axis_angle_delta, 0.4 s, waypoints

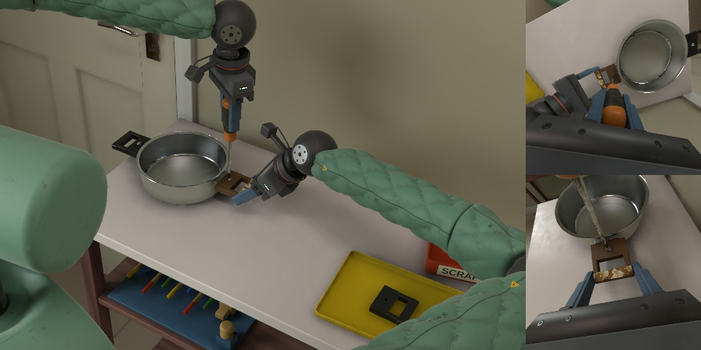R 754 106 47, -1 68 -73, 100 1 0, 66. L 754 153 203, 0 0 -100, 55 83 0, 28. Base. Camera -202 -455 972, 68 38 -62, 51 -86 4

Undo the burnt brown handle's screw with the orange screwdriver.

right position: 0.0 0.0 0.0; rotation: 0.98 -0.20 0.03 0.1; gripper: 5.6
left position: 0.1 -0.2 0.0; rotation: 0.00 0.00 -1.00 52.0; gripper: 0.0
base: 0.0 0.0 0.0
